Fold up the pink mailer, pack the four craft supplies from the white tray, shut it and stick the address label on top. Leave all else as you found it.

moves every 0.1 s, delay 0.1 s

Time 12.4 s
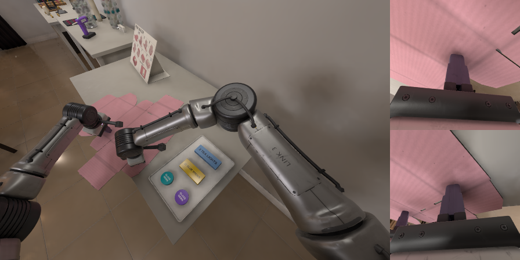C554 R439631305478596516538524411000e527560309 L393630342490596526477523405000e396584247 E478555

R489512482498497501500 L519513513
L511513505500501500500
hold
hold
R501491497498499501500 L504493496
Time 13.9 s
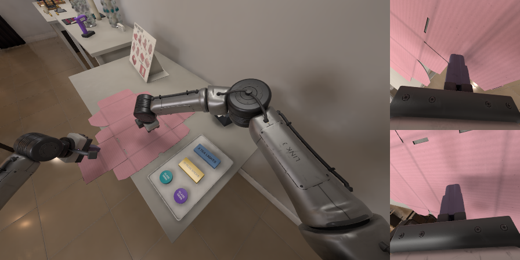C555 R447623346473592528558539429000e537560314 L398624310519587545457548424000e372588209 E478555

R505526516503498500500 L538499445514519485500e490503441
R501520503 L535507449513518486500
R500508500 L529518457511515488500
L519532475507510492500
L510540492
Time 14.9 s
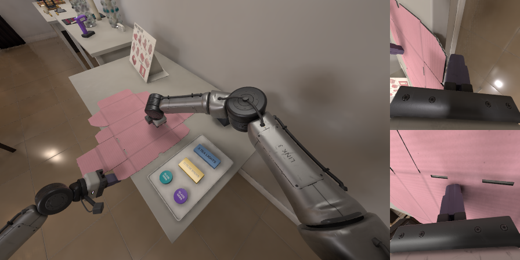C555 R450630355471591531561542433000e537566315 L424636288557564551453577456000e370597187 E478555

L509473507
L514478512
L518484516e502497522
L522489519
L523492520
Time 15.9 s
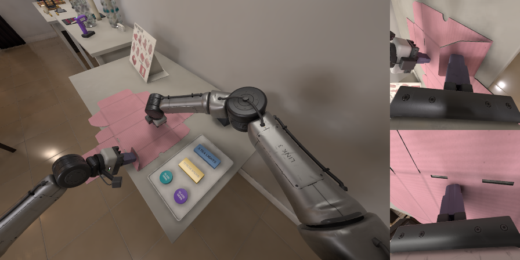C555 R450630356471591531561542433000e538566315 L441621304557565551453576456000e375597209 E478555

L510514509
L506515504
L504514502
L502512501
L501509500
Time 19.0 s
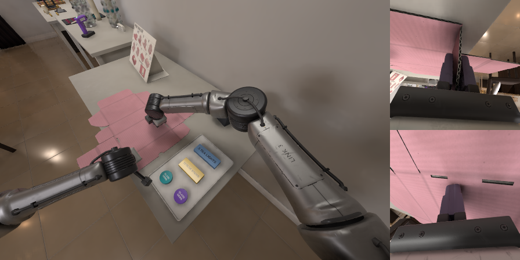C555 R450630356471591531561542433000e538566315 L434623300464585539427500432007e384578235 E478555

hold
R500505499
R500502499500500499536 L499500498498500499500
R500486499 L498498499493500495500
R500467498500500500500 L496496501487500489500
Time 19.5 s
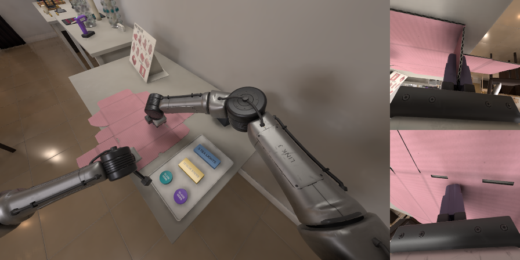C555 R450630356472591531562542433000e537566315 L434623300466586538426501433002e384578235 E478555

R503450493501500501500 L495495504482499484500
R507448485502500502500e520462501 L494495507479499482500
R515461469503500503500 L493496508477499480500
R523478454504500504500 L493497508476499478500
R528488446505500504500 L493499507476499479500
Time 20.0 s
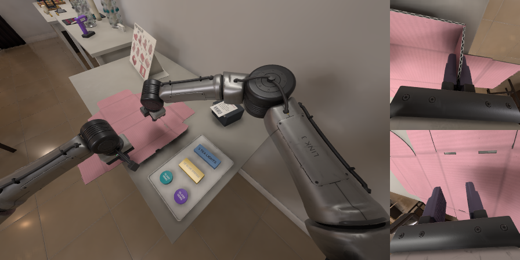C554 R454608347468588534560547435036e546552316 L431620303494600506426500433002e383577235 E478555

R528491446505500505500 L494500507477500480500
R525500451505500505500e524486499 L494500507480500483500
R519511459504500504500e514495500 L495501506483500486500
R505528481502500502500 L497501503490500492500
R492541503
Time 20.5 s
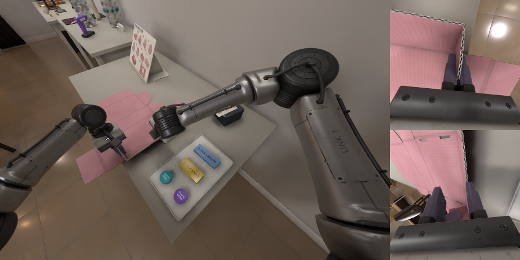C555 R466608323461582542556557440036e560543316 L428620307525593473426500433002e389581241 E478555

R485541514500500500500
R486532515500500500464
R492517509 L500501500499500499500
R498506503
hold
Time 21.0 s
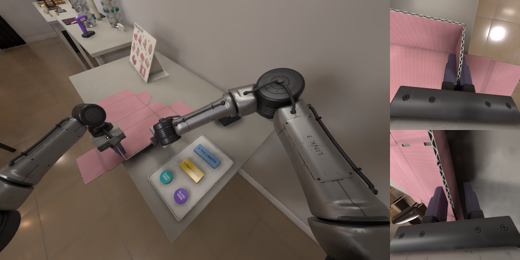C555 R461624328461582542556557440025e554555318 L427620307526592472426500432002e390581242 E478555

hold
hold
hold
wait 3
L501500499500500500520
hold
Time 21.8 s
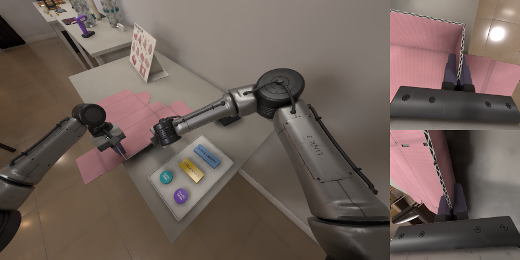C555 R461624328461582542556557440003e554555318 L427620307526592471426500432002e390581242 E478555

hold
hold
hold
hold
hold
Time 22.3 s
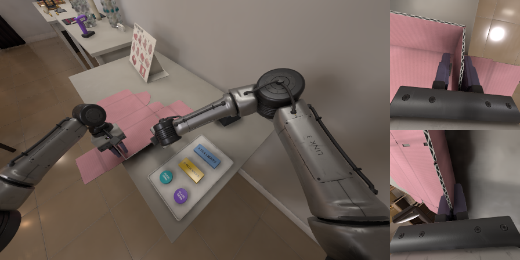C555 R461623328461582542555558440003e554555318 L428620306526592471426500433022e390581242 E478555

hold
hold
hold
L500490500
L500472501
L496459501506499501500e493476496
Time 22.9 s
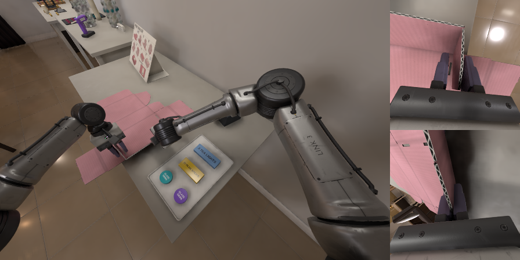C555 R461624328461582542555558440003e554555318 L428617306526592471426500433022e390581242 E478555

L488458501515498503500
L479467500525496503500
L472481499533495503500
R499500500497500497500 L466499496535493498500
R498500502492500492500 L461516490531491489500
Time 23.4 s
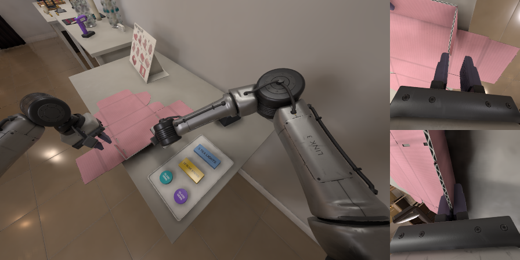C555 R461623328461582542555557440002e555555318 L419601307522597510430524433022e380573231 E478555

R500499501487499488500 L459527486527490482478
R505498497484496485500 L459530485524490480500
R510499493482494482500 L462528485521491481500
R513500491481492480500 L468524487518492483500
R512500489483492481500e486501497 L478516492512494489500e497506468
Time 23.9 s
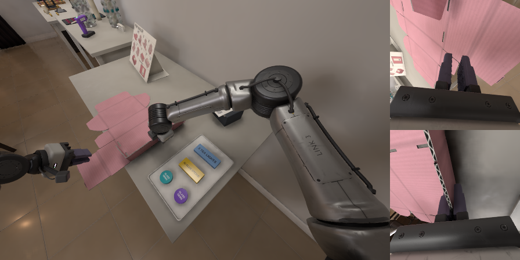C555 R463623327481596518570526433003e551553317 L398614299542572555455569444009e369586196 E478555

R512500489486492484500e487500497 L489507497506497495500e499501486
R511500489490493488500 L497501500
R512501490495494494500
R510501492498496498500
hold
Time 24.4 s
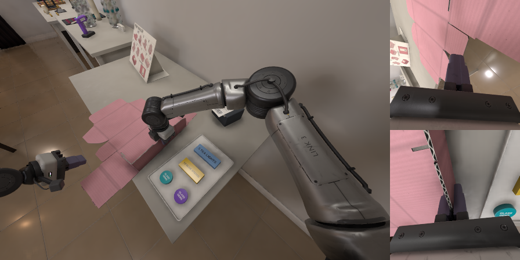C555 R469622322499600500580501440003e547553316 L394617298545564562462577448000e368588188 E478555

R501501498
hold
hold
L500513500
L500525500
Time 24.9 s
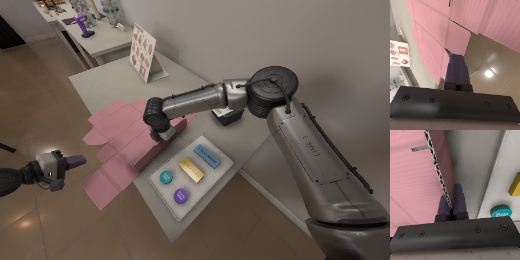C555 R470622322500600500581500441003e548553317 L394617298545564562462577448000e368588188 E478555

L500535500
L500536500
L500535499
L502529501
L509518512
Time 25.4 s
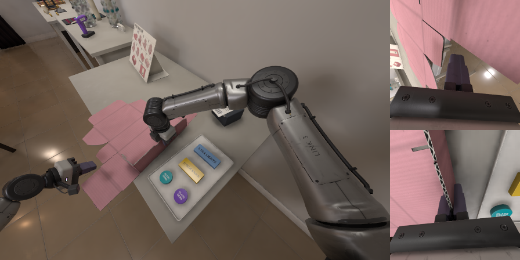C555 R470622322500600500581500441003e548553317 L394634298545564562462577448000e370594188 E478555

L517505522500501500500
L515487520
L508475511e498488509
L504470506e497486506
R499501499500499500500 L506472509
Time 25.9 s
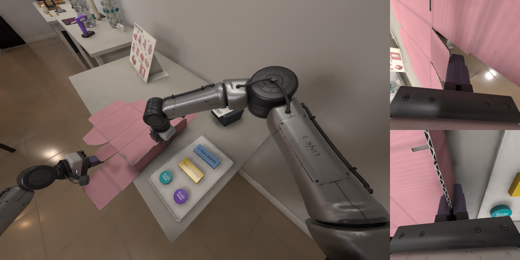C555 R470622322500600500580500441003e548553317 L400631306546564562462577448000e371596196 E478555

L511478514
L515484519
L518489523
L519493525
L520495526
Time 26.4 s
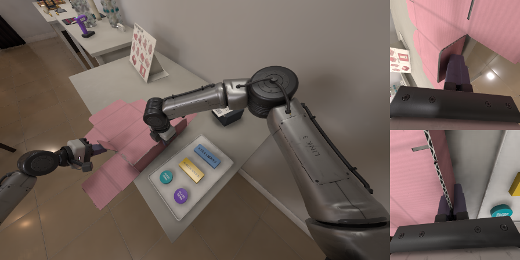C555 R470622322499600500580501441003e548553317 L406622315546564562462577448000e372593204 E478555

L520498526
L519501525
L517506522
L512510516e508502516
L508513510
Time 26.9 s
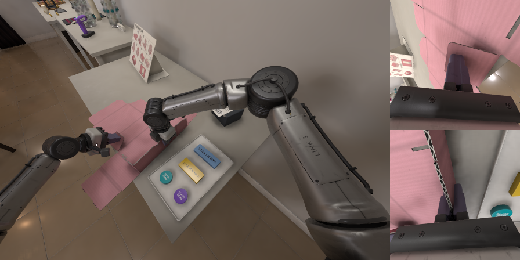C555 R470622322499600500580501441003e548553317 L415623327546564561462577448000e377595218 E478555

R500501499 L504515506
L503515503
L502511501
L501509500
hold
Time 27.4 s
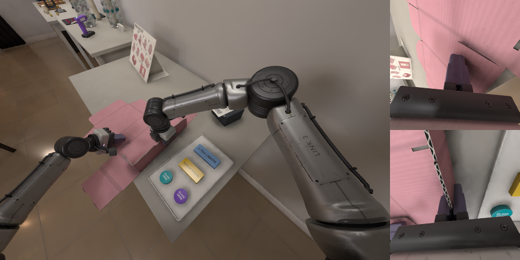C555 R470622322499600500580501441003e548553317 L417628330546564562462577449000e380597221 E478555

L500506500498500501540
L497492498491500506540
L493475496485500511540
L490459495481500515540
L488457494479500516540
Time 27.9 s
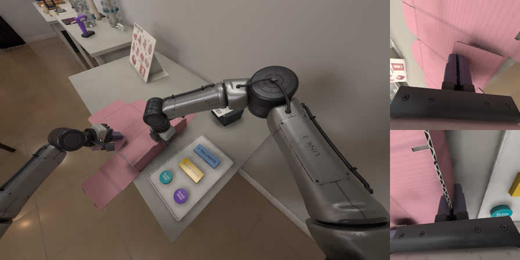C555 R470622322499600501581501441003e548553317 L415621329539576552455565439007e379592224 E478555

L486467490475500519534
L482483485472500522500e514462528
L480502482471500522500e516472526
L481518482473500520500e516484522
L488530488483500513500
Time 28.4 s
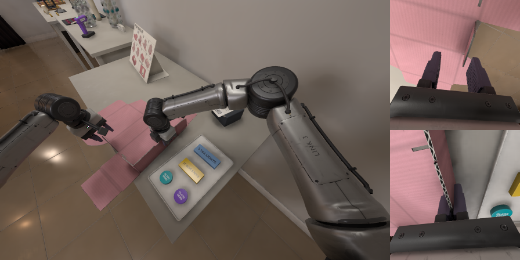C555 R470622321499600500581501441003e548553317 L406613321505600506441508420045e386571239 E478555

L495530495493500505500
L499521498
L500509499
hold
hold
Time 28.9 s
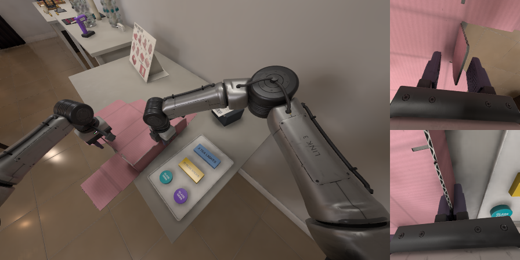C555 R470622322499600501581501441003e548553317 L405622320500600500441500420045e387574240 E478555

L500500500500500500493
hold
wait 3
L500500499500500500493
hold
L500500500500500500493
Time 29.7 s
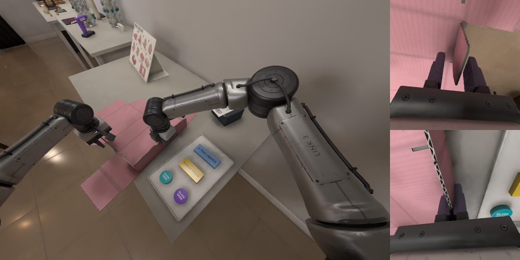C555 R470622322499600500581501441003e548553317 L405622320500600500441500420031e387574240 E478555

L500500500
L500500500500500500493
hold
L500500499500500500493
hold
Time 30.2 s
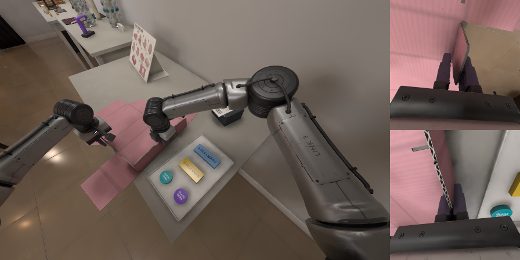C555 R470622322499600500581501441003e548553317 L405622320500600500441500420017e387574240 E478555

L500500500500500500497
L500500500
L500500500500500500497
L501499499
L506494495
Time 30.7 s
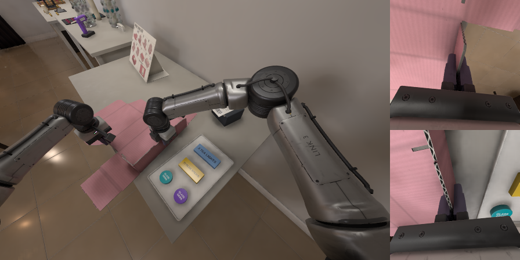C555 R470622322499600500581501441003e548553317 L405622320500600500441500419003e387574240 E478555

L512489490
L520487486
L526488484499501499504
L530491482
L531495481
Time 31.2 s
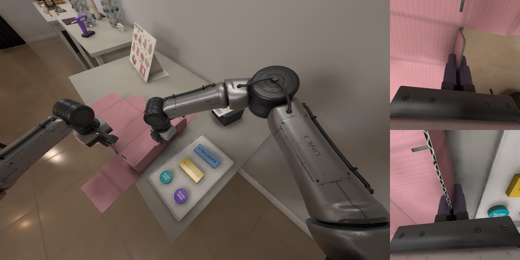C555 R471622321500600500582499443003e549553317 L410617316497600501443499418003e385572238 E478555

L531501480
L531506480498504496500e498503497
L528512482e499505498
L525516483e499507498
L522520485
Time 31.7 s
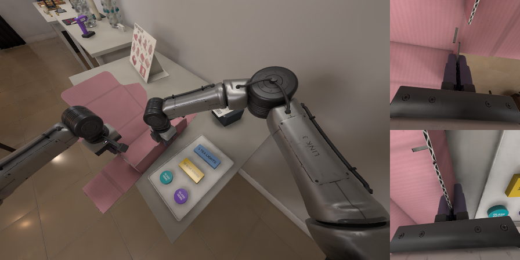C555 R471623321501600499582498443003e548553317 L422618307498600502443500418003e383573235 E478555

L518521488
L511521493
L505519497
L501518499
L500517500
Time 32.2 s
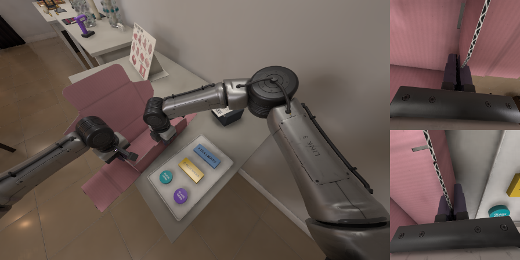C555 R470622321500600500581500442003e548553317 L428624303499600501442500419003e383576235 E478555

L500514499
hold
hold
L500500499500500500500
hold
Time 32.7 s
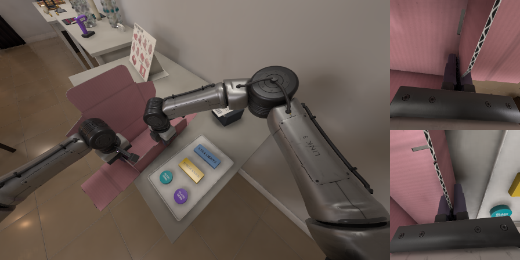C555 R470622321500600500581501441003e548553317 L429626303499600501441500419003e383577235 E478555

hold
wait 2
L500502500500500500529
L500506499
L499510499500501500500
hold
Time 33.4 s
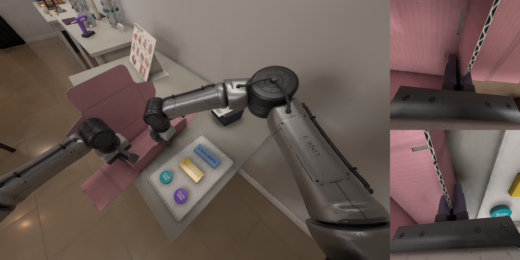C555 R470622322499600500581501441003e548553317 L428626303500600500441500419003e383577235 E478555

hold
L500507498499500499500
hold
hold
hold
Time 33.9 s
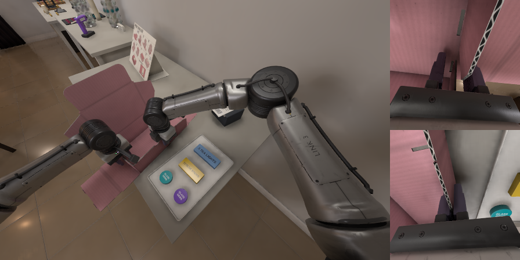C555 R470622321500600500581500441003e548553317 L428627303499600501441501419032e383578234 E478555

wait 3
L500506498
L503506496
L506506494
L508506492
L507505493499500499468
